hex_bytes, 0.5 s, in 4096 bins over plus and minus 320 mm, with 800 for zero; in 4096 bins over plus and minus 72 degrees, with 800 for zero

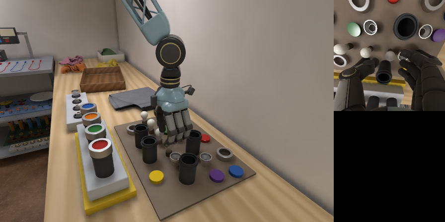R 12 370 545, 0 100 0, 54 0 -84, 55, tips 0 -40 176, 30 38 178, 0 38 178, -30 38 178. Camera 1279, 1 46 89, 100 -2 0

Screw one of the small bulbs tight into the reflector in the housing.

8038128347F78097F3A42800800800800800800800800800800800800
